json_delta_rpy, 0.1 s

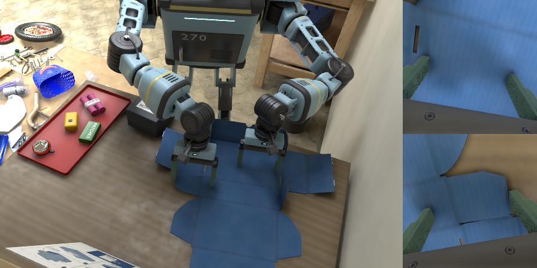R 654 -29 22, 23 -1 -97, -15 -99 -2, 102. L 591 169 16, 18 -2 -98, -14 -99 0, 104. Base. Camera 1291 -36 906, -68 2 -73, -2 100 5

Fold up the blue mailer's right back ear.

{"right": {"position": {"x": 0.4, "y": 0.4, "z": 4.7}, "rotation": {"roll": 0.4, "pitch": -0.1, "yaw": 0.1}, "grip": 0.91}, "left": {"grip": 0.95}}
